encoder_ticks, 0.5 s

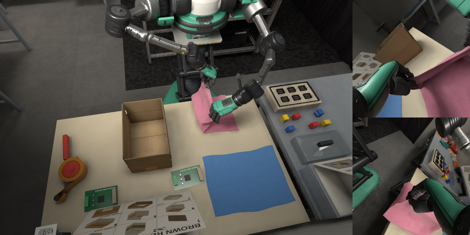R joints 118 46 -119 125 101 -40 -20, 367 -40 917, 8 -12 -99, 0 99 -12, 0, tips 14 51 120, 23 53 125, 4 56 126, -12 50 122, -28 52 110. L joints 75 18 -66 66 96 -66 -54, 571 -38 911, 5 -11 -99, 0 99 -11, 0, tips 19 -49 121, 22 -60 127, 4 -48 121, -12 -49 121, -27 -52 109. Torso joints 247. Base. Camera 1016 -305 1711, -50 9 -86, 17 99 0
3393,2567,689,3471,3195,1589,1816,0,14,51,120,23,53,125,4,56,126,-12,50,122,-28,52,110,2905,2258,1296,2804,3144,1301,1436,0,19,-49,121,22,-60,127,4,-48,121,-12,-49,121,-27,-52,109,247,0,0,2048

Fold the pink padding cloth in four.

3382,2452,673,3427,3146,1603,1908,0,20,76,104,19,35,116,5,46,120,-12,50,122,-28,52,110,2846,2311,1327,2825,3178,1321,1365,0,20,-76,103,19,-33,115,5,-47,120,-12,-49,121,-27,-52,109,248,0,0,2048
